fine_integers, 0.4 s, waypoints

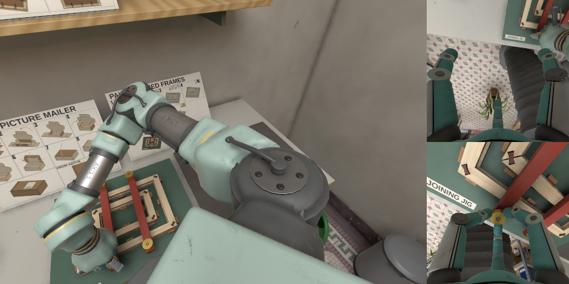R 381 -106 70, 0 0 -100, -56 -83 0, 24, tips 0 -19 146, 17 9 146, -17 11 146. L 444 86 345, 0 0 -100, 0 -100 0, 142, tips 0 82 147, 71 -41 147, -71 -41 147. Base. Head -65 44. Camera 61 -75 685, 30 -65 -70, -91 -42 0
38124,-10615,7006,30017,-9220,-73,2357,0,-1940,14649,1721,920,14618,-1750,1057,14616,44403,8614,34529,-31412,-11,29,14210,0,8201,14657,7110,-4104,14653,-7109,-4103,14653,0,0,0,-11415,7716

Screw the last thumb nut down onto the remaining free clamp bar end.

38130,-10583,7037,29130,-11891,1,744,0,820,13010,-1616,-791,12098,1350,-1012,12248,44398,8626,34529,-31412,-11,41,14210,0,8201,14656,7110,-4105,14652,-7109,-4103,14653,12,-10,-3,-11410,7718
